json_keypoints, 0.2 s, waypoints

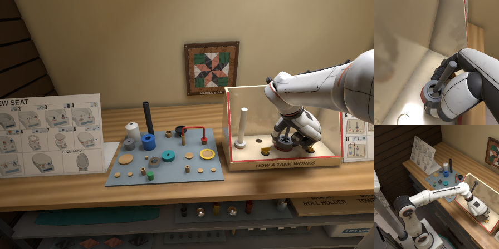R 554 -151 67, 30 11 -95, 1 -99 -11, 52, tips 22 30 176, 34 103 178, 9 105 178, -14 58 86, -30 57 77. Base. Camera -14 215 531, 84 1 -54, -2 -100 -5
{"arm": {"points": [517.7, -163.9, 180.3, 553.7, -114.9, 70.8, 554.7, -186.6, 62.8], "thumb": [22.1, 30.5, 176.4], "index": [33.7, 103.1, 178.0], "middle": [8.9, 104.8, 178.1], "ring": [-13.8, 57.6, 85.8], "little": [-29.6, 56.8, 77.4]}, "base": [0.0, 0.0, 0.000]}

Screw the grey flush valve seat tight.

{"arm": {"points": [517.5, -147.3, 180.5, 566.1, -123.5, 69.5, 544.1, -176.5, 63.5], "thumb": [22.0, 41.0, 174.4], "index": [32.8, 97.3, 177.0], "middle": [8.2, 97.7, 176.4], "ring": [-13.9, 58.3, 82.9], "little": [-29.6, 57.6, 75.3]}, "base": [0.1, 0.1, 0.000]}
